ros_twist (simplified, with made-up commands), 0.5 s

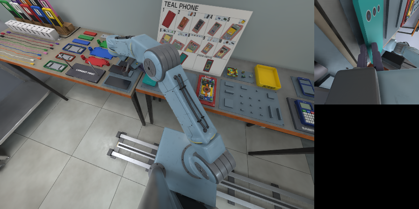R 416 410 851, 0 -74 -67, 1 -67 74, 11. Base. Camera 1 205 1310, 44 14 -89, 31 -95 0

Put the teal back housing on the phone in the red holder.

twist: {linear: {x: 0.001, y: -0.020, z: 0.084}, angular: {x: 0.00, y: 0.00, z: 0.00}}
gripper: {position: 0.000}
cmd_vel: {linear: {x: 0.000, y: 0.000}, angular: {z: 0.000}}
